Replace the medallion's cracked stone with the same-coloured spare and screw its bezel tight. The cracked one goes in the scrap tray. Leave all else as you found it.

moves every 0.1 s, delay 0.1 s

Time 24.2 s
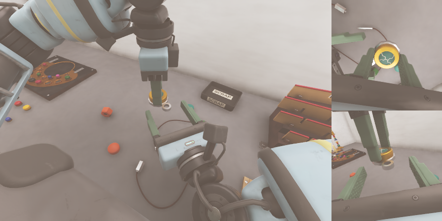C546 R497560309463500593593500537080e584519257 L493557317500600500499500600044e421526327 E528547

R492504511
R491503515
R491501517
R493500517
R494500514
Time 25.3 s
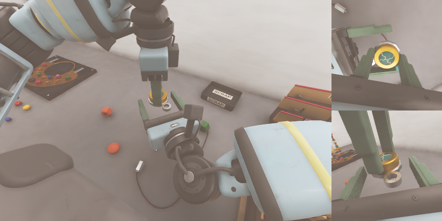C546 R491561320463500593593500537080e578521260 L493557317500600500499500600044e421526327 E528547

R500500500500500500460
R500500500500500500461
hold
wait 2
L500500500500499500500
L500500500500495500500
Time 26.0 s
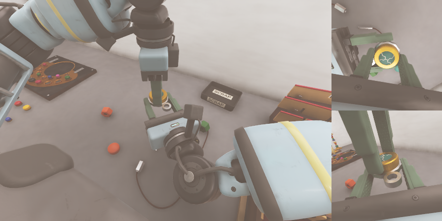C546 R491561320463500593593500537050e578521260 L493557317500600500499500600044e421526327 E528547

L500499500500490500500
L500499500500484500500e498496499
L500499501500479500500
L500499501500472500500
L500500500500465500500e496488497
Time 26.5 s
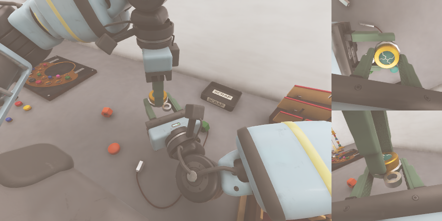C546 R490561320460500592592500540050e579521260 L493558317500600500481500598044e420526327 E528547

L500500500500455500500e494481495
L499499500500447500500
L499499500500445500500e498490497
L500499500500445500500
L500500499499445500500e498491497
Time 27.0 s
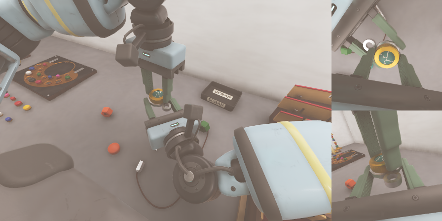C546 R491561320463500593593500537050e578522260 L493557318501600500409501542044e418518325 E528547

Re498498500 L500500499499445500500
L499499500499445501500
L499499500499446501500
L500499500499446500500
L500499500499445500500
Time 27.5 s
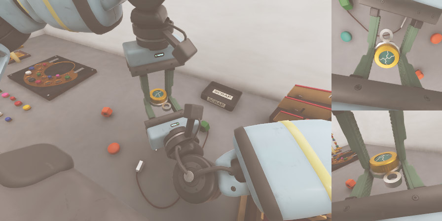C546 R491561320462501593593500538050e578521260 L493557317501600500417501444044e417514323 E528547

L500499500499445500500e501491497
L500499500499445501500
L500499500499444500500
L499500500499444500500e498490496
L499499500499445500500
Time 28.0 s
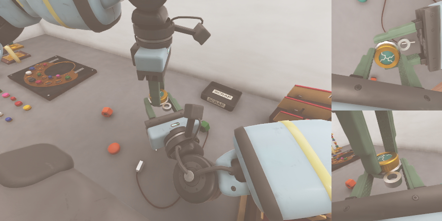C546 R491561320463501593593500537050e578521260 L493557318500600501505501400044e416510322 E528547

L499499500499445500500
L500499500499444500500e499491496
L500499500499444500500
L500499500499444500500e499487494
L499499500499445499500
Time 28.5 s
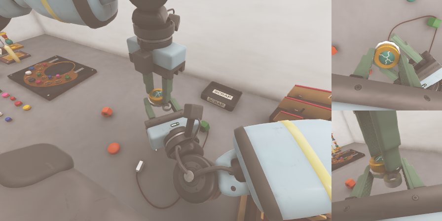C546 R491561320462501593593500538050e578521260 L493557318500600500589500454044e416505319 E528547

L499499500499446499500
L499499500499446500500e499502501
L500500500499446500500
L500500500500445500500
L500499500500446500500e499507503
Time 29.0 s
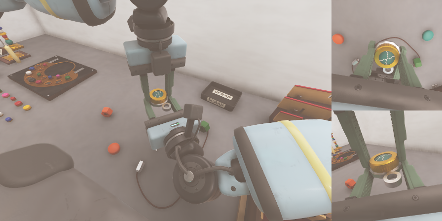C546 R491561320462501593593500538050e578521260 L493557318500600500591500542044e416504319 E528547

L499499500500448499500e499516507
L499500500500457499500
L499499500500468500500e499492496
R501500499500501501500 L500499500500482500500e499488494
L500499500500493500500
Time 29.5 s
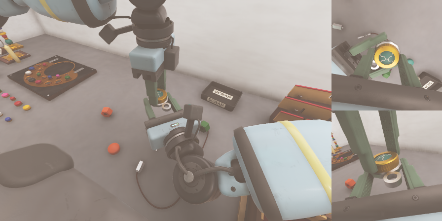C546 R490561320462500593593499538050e578521260 L493557317500600500529500596044e416505319 E528547

hold
hold
L499500500500501500512
hold
hold
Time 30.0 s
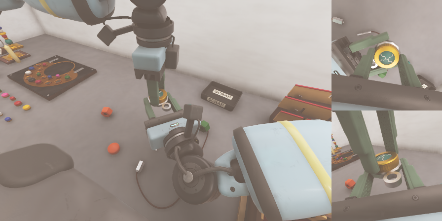C546 R491561320463500593593500537050e577521261 L493557317500600500522500597045e416503319 E528547

hold
L501500500500505500500
L501500500500514500500e502509505
L501500500501526500500
L500501500501539500500
